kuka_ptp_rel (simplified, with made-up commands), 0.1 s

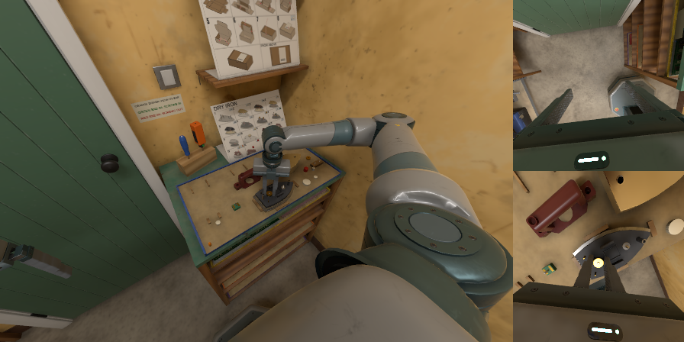R joints 72 66 -84 126 78 -86 -81, 462 -343 60, 0 0 -100, -63 -78 0, 25. L joints 74 63 -71 122 87 -98 57, 496 345 142, 0 0 -100, 0 -100 0, 128. Torso joints 733. Base. Head -34 44. Camera 122 -46 622, 59 -40 -70, -56 -83 0

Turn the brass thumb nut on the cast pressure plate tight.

R: PTP_REL {A1 -0.58, A2 0.09, A3 0.70, A4 0.00, A5 -0.01, A6 -0.24, A7 11.37}
R: GRIP(24.4)
